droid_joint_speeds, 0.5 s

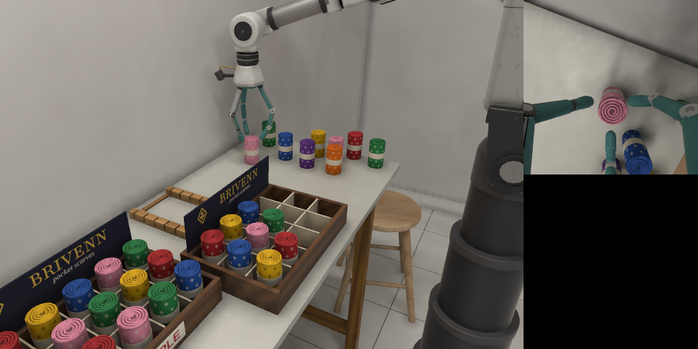R joints 75 38 -95 55 -92 71 -63, 647 -281 90, 0 0 -100, -17 -99 0, 54, tips 0 -34 199, 29 17 200, -29 17 199. Torso joints 492. Base. Camera 28 640 531, 48 -75 -46, -85 -53 -2

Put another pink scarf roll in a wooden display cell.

[-0.04, -0.02, 0.00, -0.05, 0.00, -0.04, -0.02, 0.69, 0.000, 0.000, 0.000, 0.000, 0.000, 0.000, 0.000, 0.000, 0.000, 0.000, 0.000, 0.000, 0.000]
